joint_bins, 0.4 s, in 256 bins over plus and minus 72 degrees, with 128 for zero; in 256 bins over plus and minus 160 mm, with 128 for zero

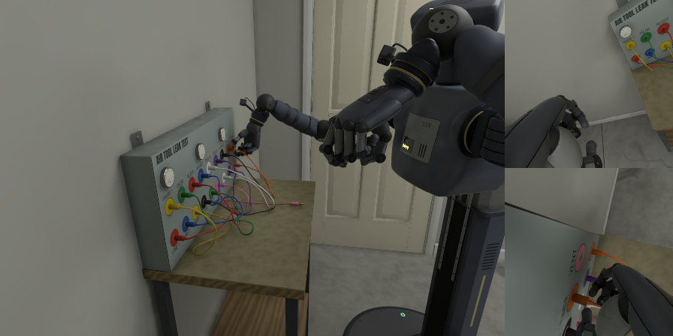R joints 36 57 -14 101 62 -89 155, 598 -391 1021, 77 48 -43, -19 -47 -86, 10, tips 17 29 107, 17 65 108, 6 44 74, -10 40 66, -22 39 60. L joints 94 68 -53 119 83 -101 46, 457 301 1188, 0 0 -100, -100 1 0, 11, tips 18 -28 106, 17 -66 108, 6 -43 74, -10 -40 66, -22 -39 59. Torso joints 681. Base. Camera 682 734 1369, -13 -93 -35, -99 15 -5

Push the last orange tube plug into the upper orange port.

128 128 128 128 128 128 128 1 128 131 128 128 124 128 128 128 128 128 128 128 128 128 128 128 128 128 128 128 128 128 29 128 128 128 128 128 128 128 128 128 128 128 128 128 128 128 128 128 128 128
